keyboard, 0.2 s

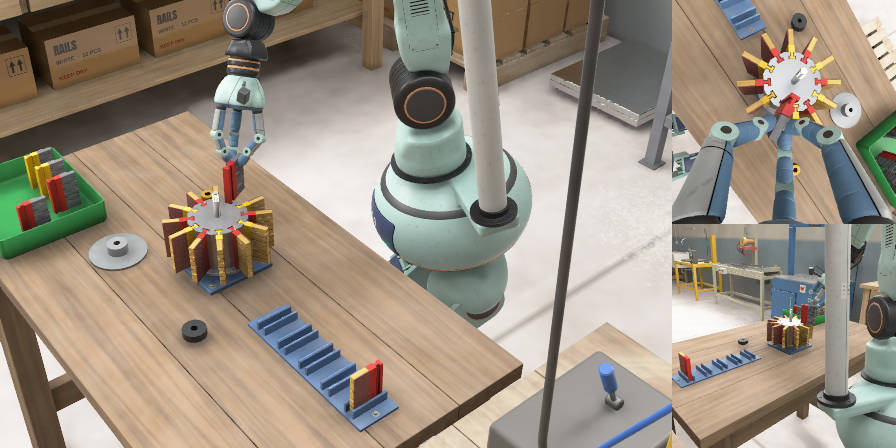R -194 934 1459, -13 86 -49, -93 6 37, 6, tips 0 -18 146, 6 4 145, -5 4 146. Base. Camera 1120, 0 60 80, 100 0 0

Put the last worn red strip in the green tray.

> a8 r28 w1 e1 x6
